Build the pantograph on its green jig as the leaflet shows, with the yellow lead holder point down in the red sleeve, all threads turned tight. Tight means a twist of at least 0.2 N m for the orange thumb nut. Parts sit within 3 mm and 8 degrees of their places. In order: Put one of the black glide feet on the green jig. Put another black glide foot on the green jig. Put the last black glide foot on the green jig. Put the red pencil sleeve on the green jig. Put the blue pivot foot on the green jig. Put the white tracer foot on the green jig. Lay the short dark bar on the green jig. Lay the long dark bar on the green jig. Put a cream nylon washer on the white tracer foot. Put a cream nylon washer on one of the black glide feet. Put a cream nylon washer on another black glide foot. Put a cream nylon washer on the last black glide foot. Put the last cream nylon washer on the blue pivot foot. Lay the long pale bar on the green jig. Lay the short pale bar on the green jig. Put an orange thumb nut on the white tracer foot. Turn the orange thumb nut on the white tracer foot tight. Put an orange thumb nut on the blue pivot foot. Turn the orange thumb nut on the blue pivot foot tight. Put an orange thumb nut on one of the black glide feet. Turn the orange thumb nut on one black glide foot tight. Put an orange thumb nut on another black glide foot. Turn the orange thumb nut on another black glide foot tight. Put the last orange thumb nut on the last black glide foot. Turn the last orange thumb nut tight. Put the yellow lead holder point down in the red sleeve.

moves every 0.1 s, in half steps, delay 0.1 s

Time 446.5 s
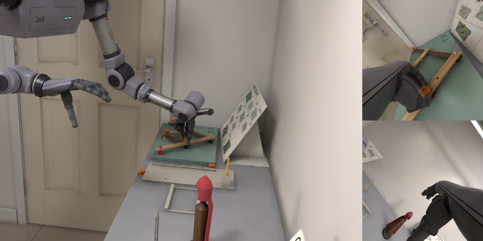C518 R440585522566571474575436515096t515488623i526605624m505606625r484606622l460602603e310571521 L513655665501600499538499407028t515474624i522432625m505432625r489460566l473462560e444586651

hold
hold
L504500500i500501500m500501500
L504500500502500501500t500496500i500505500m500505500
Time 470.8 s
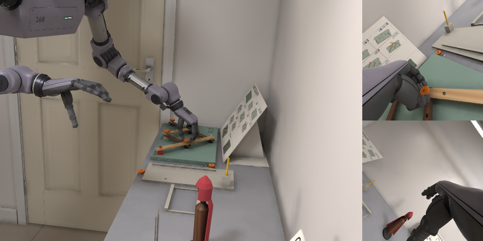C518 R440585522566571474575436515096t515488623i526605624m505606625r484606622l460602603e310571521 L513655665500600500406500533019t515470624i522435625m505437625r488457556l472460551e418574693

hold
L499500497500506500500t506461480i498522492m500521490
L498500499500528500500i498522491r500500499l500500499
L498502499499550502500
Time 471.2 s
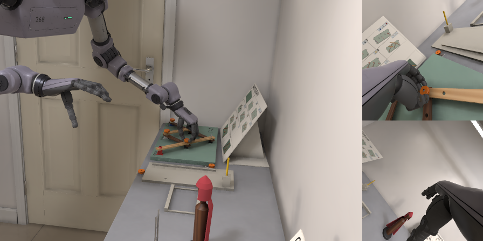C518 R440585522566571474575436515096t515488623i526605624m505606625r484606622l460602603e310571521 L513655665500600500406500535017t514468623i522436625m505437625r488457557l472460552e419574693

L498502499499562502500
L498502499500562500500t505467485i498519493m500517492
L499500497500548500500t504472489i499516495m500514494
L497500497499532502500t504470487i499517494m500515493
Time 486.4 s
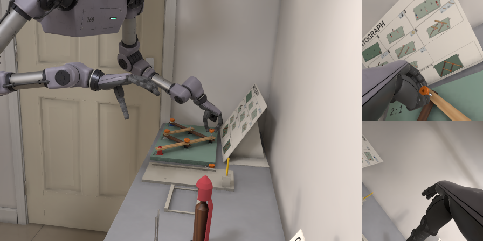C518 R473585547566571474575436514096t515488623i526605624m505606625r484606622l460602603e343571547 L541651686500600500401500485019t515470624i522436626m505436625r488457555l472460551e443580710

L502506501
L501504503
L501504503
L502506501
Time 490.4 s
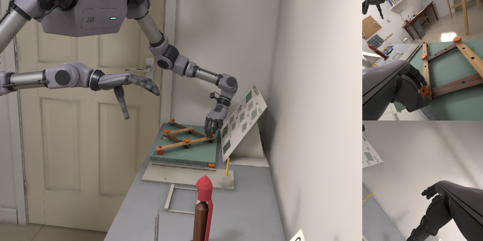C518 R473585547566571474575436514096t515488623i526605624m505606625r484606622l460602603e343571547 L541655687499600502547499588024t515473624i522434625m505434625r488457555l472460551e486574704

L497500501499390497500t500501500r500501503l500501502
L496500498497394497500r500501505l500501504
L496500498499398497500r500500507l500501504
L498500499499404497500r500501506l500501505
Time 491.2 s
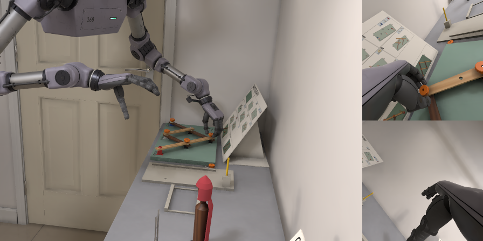C518 R473585547566571474575436514096t515488623i526605624m505606625r484606622l460602603e343571547 L541655687498600500420498559028t515475624i522431625m505431625r489459565l473462558e456569724

L500500496502412496500
L502500496503406497500
L502500496503398497500
L502500496503392497500
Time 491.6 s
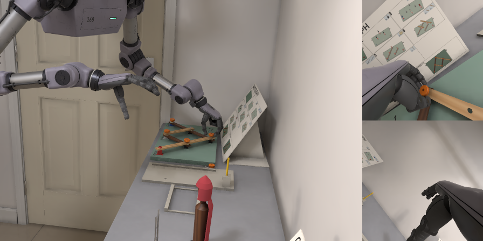C518 R473585547566571474575436514096t515488623i526605624m505606625r484606622l460602603e343571547 L541655686499600500400499498028t515475624i522431625m505431625r489460566l473462559e445578713

L503500497503392499500
L503500499503390499500
L503498499503392499500
L501498498503392499500
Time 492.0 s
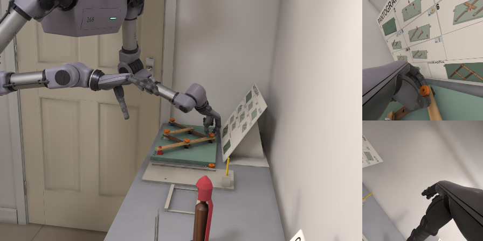C518 R473585547566571474575436514096t515488623i526605624m505606625r484606622l460602603e343571547 L541655686499600499431499428028t515475624i522431625m505431625r489460566l473462559e446587695

L503498499504392500500
L503500499504390502500
L503498499501392503500
L502498501501392503500
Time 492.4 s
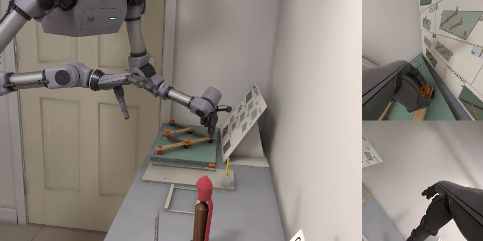C518 R473585547566571474575436514096t515488623i526605624m505606625r484606622l460602603e343571547 L541655686500600499502499400028t515475624i522431625m505431625r489460566l473462559e461590680

L502498501504392502500
L500496500504418502500
L500496500501458503500
hold
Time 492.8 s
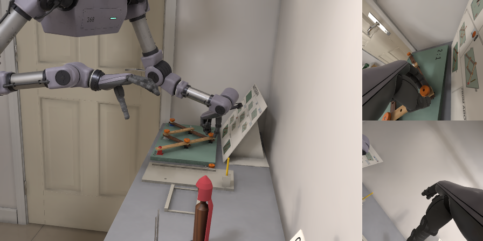C518 R473585547566571474575436514096t515488623i526605624m505606625r484606622l460602603e343571547 L542655686500600501562500421028t515475624i522431625m505431625r489460566l473462559e478587675

hold
Li500501500
L502498501t500496500i500504500m500504500
L503498503500502500500t501495499i500502499m500502499
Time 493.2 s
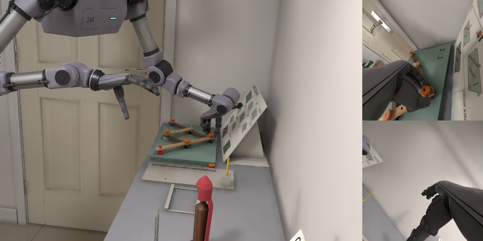C518 R473585547566571474575436514096t515488623i526605624m505606625r484606622l460602603e343571547 L542655686499600500563500422028t515474624i522432625m505431625r489460566l473462559e480586675

Lt502482495i499509498m500509497r500500498l500500499
L502500501500508500500t504469488i499516495m500514494r500500497l500500497
L500500500500544500500t504469487i499516495m500514494
L498500499498584499500i499516494r500500497
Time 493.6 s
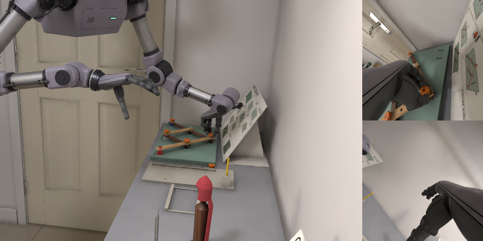C518 R473585547566571474575436514096t515488623i526605624m505606625r484606622l460602603e343571547 L542655686499600500558500419018t515468623i522435625m505436624r489460563l473462557e480586675

L498500499499604497500t504472489m500513495r500500497l500500498
L498500499501608498500t503472488i499517494l500500498
L498500499500608500500t503474489i499515495m500512495r500500497l500500498
L500500500500606500500t503478492i499512497m500510497l500499498
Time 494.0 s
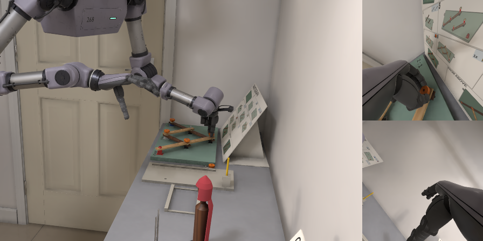C518 R473585547566571474575436514096t515488623i526605624m505606625r484606622l460602603e343571547 L542655686499600500488500401017t515468624i522435625m505436624r489460560l473462555e463590679

L499500502499608497500t502481493i499510497m500508497r500499497l500499498
L499500502499610497500t502484494m500507497l500499498
L499500502498608499500t502486496i499508498m500506498l500499498
L500500500498606499500t502488496m500505498r500499499
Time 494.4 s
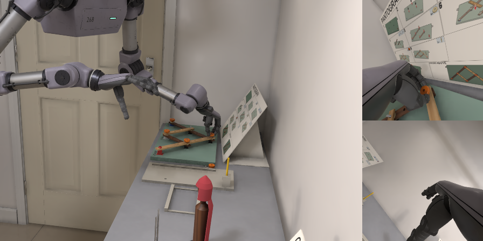C518 R473585547566571474575436514096t515488623i526605624m505606625r484606622l460602603e343571547 L541655686499600501422500438018t515469623i522435625m505436624r488459557l473461552e447588693

L499500502496608498500t501485496i499509498m500506498l500499499
L499500502496608500500t501484495r500498499
L499500502496598500500
L500500500498590499500i499509497
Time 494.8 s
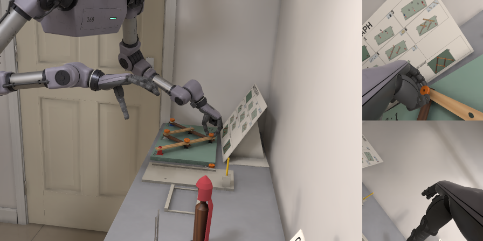C518 R473585547566571474575436514096t515488623i526605624m505606625r484606622l460602603e343571547 L541655686499600501401499511019t515469624i522435625m505436625r488458556l472460551e444579711

L500500500498584499500
L501500503497584501500t501485496
L501500503497584503500
L502500501498584504500t502484495
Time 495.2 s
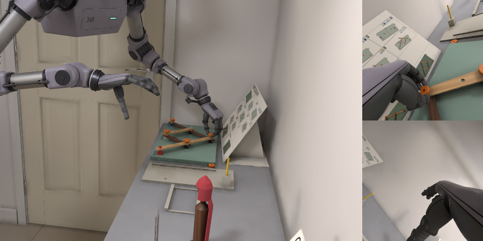C518 R473585547566571474575436514096t515488623i526605624m505606625r484606622l460602603e343571547 L541655687501600501426500567018t515469624i522435625m505436625r488457556l472460551e453570723

L500500500499588502500
L500500500497592501500
L502500501497602503500
L503500499498606504500
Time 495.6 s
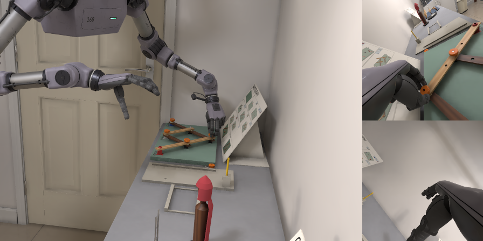C518 R473585547566571474575436514096t515488623i526605624m505606625r484606622l460602603e343571547 L541655687501600501482499598018t515468624i522435625m505436625r488457556l472460551e468567724

L501500498498608504500
L501500498499606502500
L501500498501610503500
L501500498503608503500
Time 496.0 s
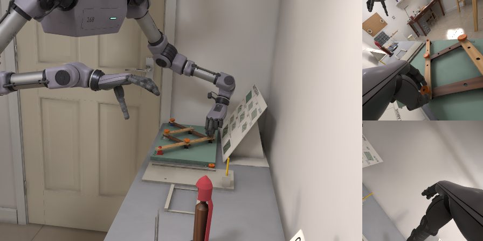C518 R473585547566571474575436514096t515488623i526605624m505606625r484606622l460602603e343571547 L542655687502600499557500582018t516468624i522434625m505436625r488457556l472460551e483573708

L501500498503606503500
L499498497501586503500
L499498497501544503500t500484495i499510497m500507497
hold
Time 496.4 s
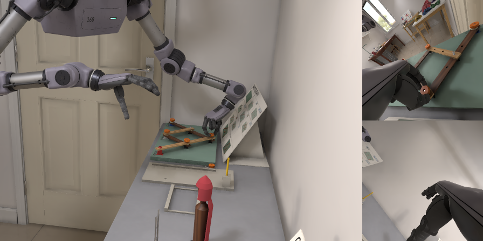C518 R473585547566571474575436514096t515488623i526605624m505606625r484606622l460602603e343571547 L542655686501600499595500531018t516469624i522435625m505436625r488457556l472460551e493576689

hold
hold
L500500500502500501500t501492498i500505499m500504499
L500500500502492501500t501500500i500499500m500500501
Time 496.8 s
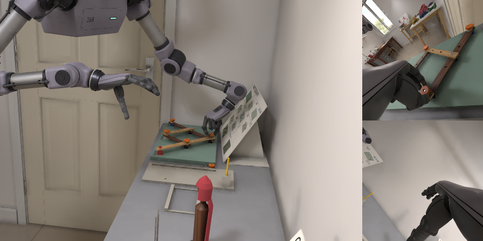C518 R473585547566571474575436514096t515488623i526605624m505606625r484606622l460602603e343571547 L542655686500600500596500529018t515469624i522435625m505436625r488457556l472460551e494576687

L499500502503456499500t500501500m500499500
L498500504501416498500i500499500
L497500503500396500500t500501500i500499500m500499499
L497500501498392499500i500499500m500499500
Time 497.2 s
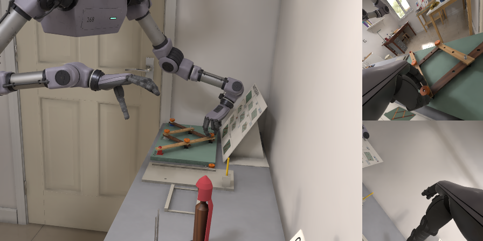C518 R473585547566571474575436514096t515488623i526605624m505606625r484606622l460602603e343571547 L542655687500600502577499564022t514471624i522433625m505434625r488457556l472460551e491575694

L498500499498392499500t500501500m500499500
L497500501498390499500
L497500501497390497500
L498500499497394497500i500501500
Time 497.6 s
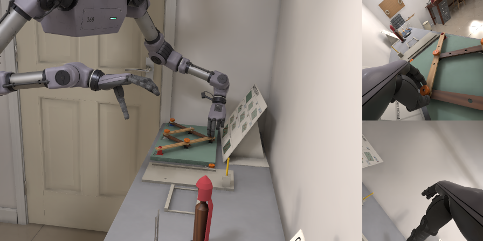C518 R473585547566571474575436514096t515488623i526605624m505606625r484606622l460602603e343571547 L541655687499600502509498600024t514472624i522432625m505433625r488457556l472460551e478571714

L496500498499398497500
L498500499499406497500
L499500497499410497500
L499500497500414496500
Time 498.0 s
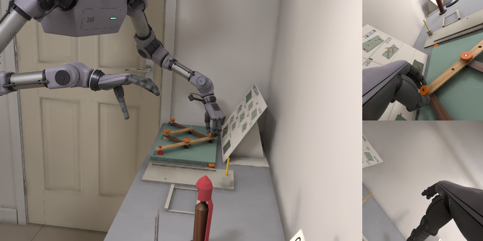C518 R473585547566571474575436514096t515488623i526605624m505606625r484606622l460602603e343571547 L541655687498600502442498581024t514472624i522432625m505433625r488457556l472460551e463567725

L500498496500416496500
L500498496500416496500
L501500498502414496500
L499502497502408496500
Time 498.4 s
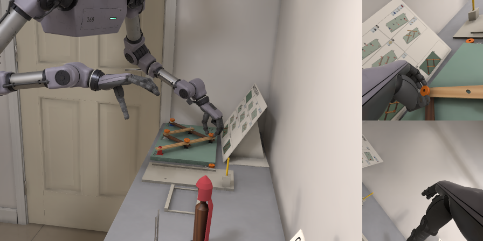C518 R473585547566571474575436514096t515488623i526605624m505606625r484606622l460602603e343571547 L541655687499600500405499532024t514472624i522433625m505433625r488457556l472460551e449573720

L500502496502400496500
L502500496502392496500
L503500499503392499500
L502500501503392499500
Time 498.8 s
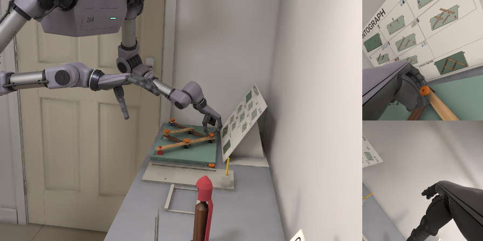C518 R473585547566571474575436514096t515488623i526605624m505606625r484606622l460602603e343571547 L541655686500600500408500461024t514472624i522433625m505433625r488457556l472460551e443583704

L503500499503394499500t500502500r500501502l500501502
L502500496503392499500
L503498497503390499500
L503498499502390501500i500499500r500501504l500501503
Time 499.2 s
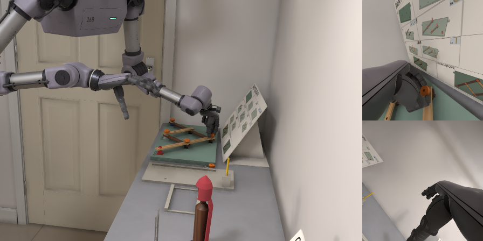C518 R473585547566571474575436514096t515488623i526605624m505606625r484606622l460602603e343571547 L541655686500600500462500408026t514473624i522433625m505433625r488458557l472461553e452590687

L502498501502392501500t501501500m500499500r500501505l500501504
L502498501502390501500r500502506l500501505
L502498501501392503500r500501505l500501504
L500498500501416503500
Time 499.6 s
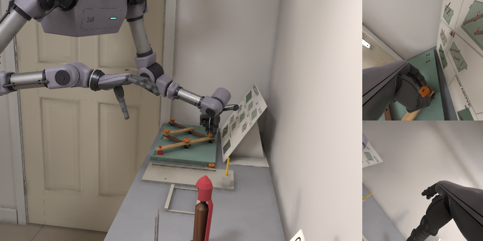C518 R473585547566571474575436514096t515488623i526605624m505606625r484606622l460602603e343571547 L542655686501600500538500408028t515474624i522432625m505432625r489460563l473462557e470589676

L500498500501458503500r500500502
hold
hold
L502498501500498500500
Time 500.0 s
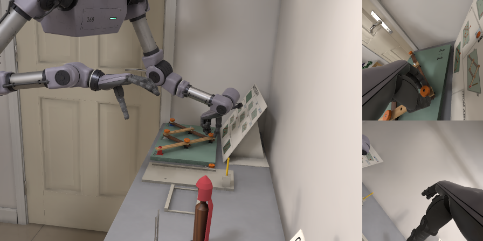C518 R473585547566571474575436514096t515488623i526605624m505606625r484606622l460602603e343571547 L542655686500600501563500422028t515474624i522432625m505432625r489460566l473463559e480586674

L502498501
hold
Lt500497500i500503500m500503500
L497502501499502502500t500496500i500504500m500504500
Li500504500m500504500
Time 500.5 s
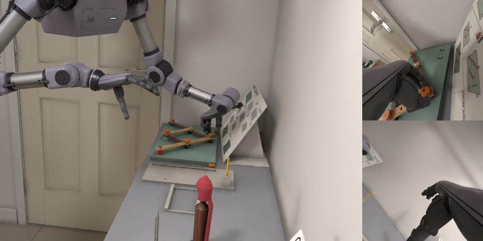C518 R473585547566571474575436514096t515488623i526605624m505606625r484606622l460602603e343571547 L542655686500600501563500423025t515473624i522433625m505433625r489460566l473463559e480586675

L500500500500502500500t500496499i500502499m500501499
L500500500498524499500t501486496i500506498m500505498r500500498l500500498
L500502500498566499500t502477492i499511497m500509496r500500497
L498502499500596500500t502477492i499512497m500510496l500500497
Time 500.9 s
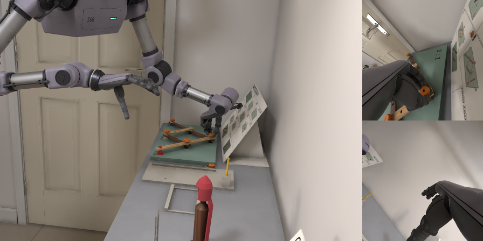C518 R473585547566571474575436514096t515488623i526605624m505606625r484606622l460602603e343571547 L542655686500600499553500415020t515470624i522435625m505436624r489460565l473462558e478586675

L496502498500608500500t503475491i499514496m500512495r500500497
L498500499500608500500t503474490i499515495m500513495r500500497l500500498
L498500499499610497500t503473489i499516495m500514495l500500498
L498502499499608497500t502475491i499514496m500511496r500500497l500500498
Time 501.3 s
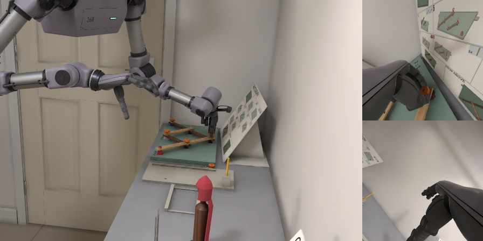C518 R473585547566571474575436514096t515488623i526605624m505606625r484606622l460602603e343571547 L542655686499600500479500402018t515469624i522436625m505437624r489460561l473462555e461590680

L497502501498608499500t502479492i499512496m500510496l500499498
L497500501498608499500t502482494i499510497m500508497r500499497l500499498
L497502501498606499500t502485496i499508498m500506498l500499498
L497502501498606499500t501488496i499507498m500505498r500499498l500499498
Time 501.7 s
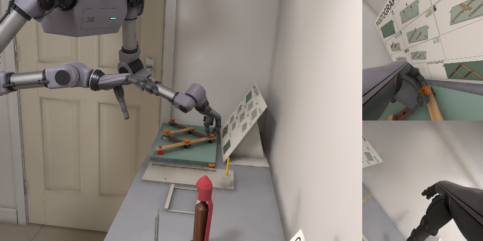C518 R473585547566571474575436514096t515488623i526605624m505606625r484606622l460602603e343571547 L541655686499600501416499446018t515469624i522436625m505437625r488459558l473462553e446587695

L497502501498608499500t501489497i500506498m500504498r500499499
L497502501496606498500t500491498m500504499r500499499l500499499
L499500502496596500500t500489497r500499499l500499499
L499500502497588501500t501485496i499508498m500506498r500499499
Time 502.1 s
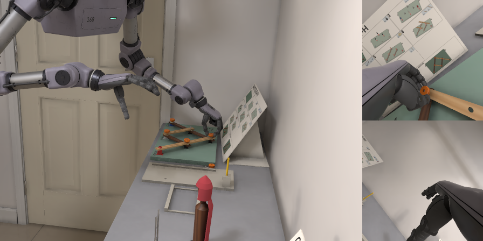C518 R473585547566571474575436514096t515488623i526605624m505606625r484606622l460602603e343571547 L541655686500600501402500519019t515470624i522435625m505436625r488458556l472461551e445578713

L499502502497584501500t501484495i499509498m500507497
L499502502497582501500
L501502503499584502500t501485496
L499502502499586502500
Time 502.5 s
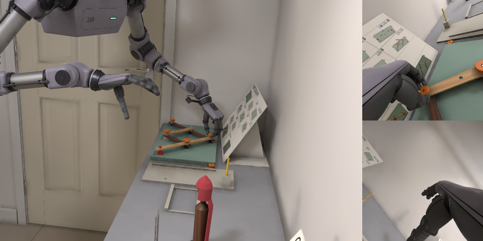C518 R473585547566571474575436514096t515488623i526605624m505606625r484606622l460602603e343571547 L541655687500600501431499572019t515469624i522435625m505437624r488457556l472460550e455569724

L499500502497590501500t501486496i499508498m500506498
L499500502497598503500
L502500501498604504500t501488497m500505499
L503500499499608502500t501489497i499508498
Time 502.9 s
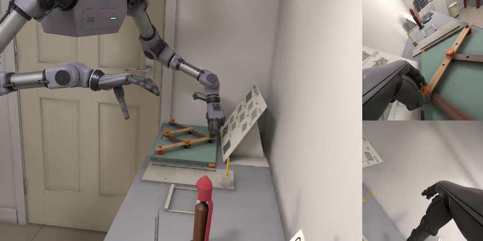C518 R473585547566571474575436514096t515488623i526605624m505606625r484606622l460602603e343571547 L541655687501600501491499600019t515469624i522435625m505436625r488457556l472460550e470567723

L500502500499606502500t501490497i499507498
L500502500501608503500t500491497i500506498m500504498
L501500498501608503500t500492498
L501500498501608503500
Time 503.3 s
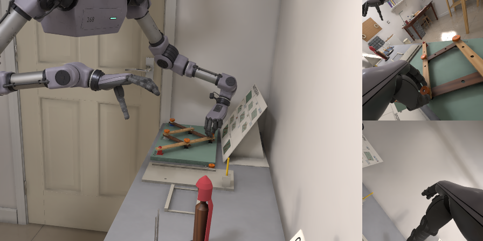C518 R473585547566571474575436514096t515488623i526605624m505606625r484606622l460602603e343571547 L542655687501600499564500577019t515470624i522435625m505436625r488457556l472460550e485573705

L501500498503600503500t501487496i499508498m500505498
L501500498503566503500t501484495i499509498m500507498
Lt502483495
Li499510497
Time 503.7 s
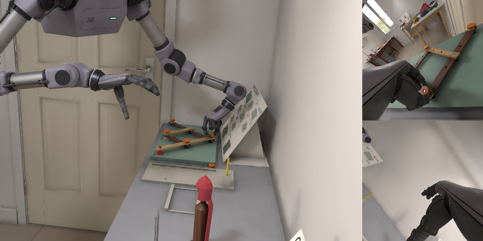C518 R473585547566571474575436514096t515488623i526605624m505606625r484606622l460602603e343571547 L542655687500600499596500530019t515469624i522436625m505436625r488457556l472460550e493576688

Lt501485495i499509497
Lt501489497i499507498m500505498
L501500498t500496499i500502499m500502499
L501500498501492498500t500501500i500499500m500499500
L500500500501456498500
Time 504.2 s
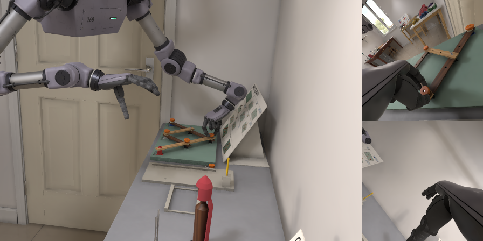C518 R473585547566571474575436514096t515488623i526605624m505606625r484606622l460602603e343571547 L542655687499600500596500529019t515470624i522435625m505436625r488457556l472460550e494576687

L499500502501416498500i500499500m500499500
L498500504500396500500t500501500i500499500m500499500
L497500501498392499500t500502500i500497500m500497500
L498500499498392499500
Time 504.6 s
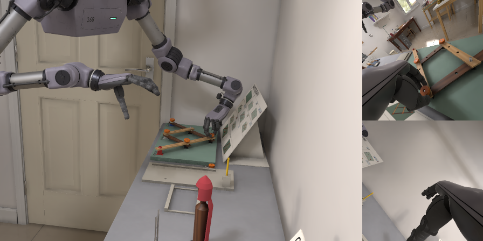C518 R473585547566571474575436514096t515488623i526605624m505606625r484606622l460602603e343571547 L542655687500600502570499572023t515471624i522433625m505434625r488457556l472460550e488575699

L498500499498390499500r500500501
L497500501496392498500t500501500r500502505l500501504
L496500498497394497500t500501500r500503506l501502506
L496500498499400497500i500501500r500502507l501502507
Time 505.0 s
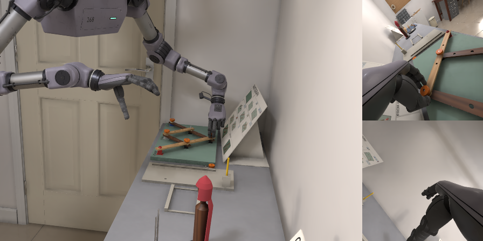C518 R473585547566571474575436514096t515488623i526605624m505606625r484606622l460602603e343571547 L542655687499600502499498600027t515473624i522431625m505432625r488458557l472460551e474569719

L496500498499406497500t500501500r500501506
L499500497499412497500l500500503
L499500497499414497500l500500502
L500498496500414496500
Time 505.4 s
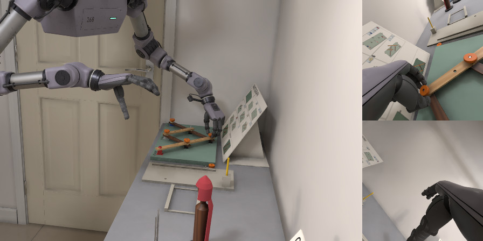C518 R473585547566571474575436514096t515488623i526605624m505606625r484606622l460602603e343571547 L541655687498600501436498577027t515474624i522432625m505432625r489460565l473462558e459568725

L500498496500416496500
L500500496500414496500
L501502498501408498500
L502502496503400499500
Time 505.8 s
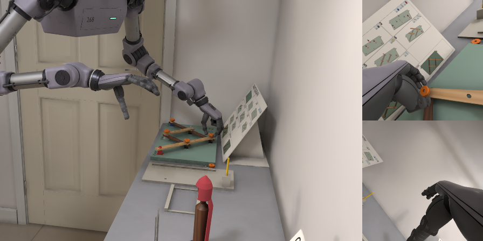C518 R473585547566571474575436514096t515488623i526605624m505606625r484606622l460602603e343571547 L541655686499600500403499525028t515474624i522432625m505432625r489460566l473462559e446576717

L503500497503396497500
L502500496503392497500
L501500498503392499500
L503498499503392499500
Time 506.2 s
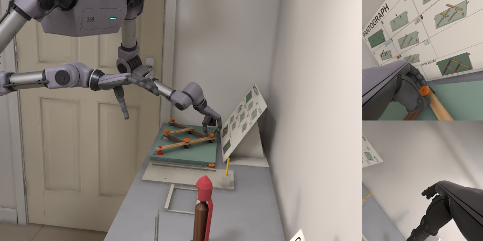C518 R473585547566571474575436514096t515488623i526605624m505606625r484606622l460602603e343571547 L541655686500600499412499453028t515474624i522432625m505432625r489460566l473462559e444585700

L503498499503392499500
L503500499502392501500
L503500499502390501500
L503498499502390501500
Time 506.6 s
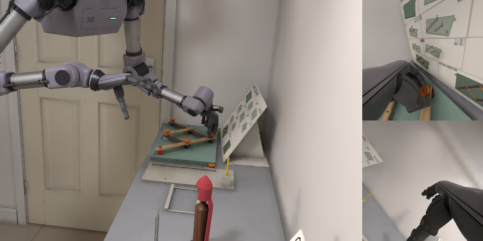C518 R473585547566571474575436514096t515488623i526605624m505606625r484606622l460602603e343571547 L541655686501600499470499404028t515474624i522432625m505432625r489460566l473462559e456590683

L502498501501392503500
L501498503501392503500
L502496501503416503500
L500496500501458503500
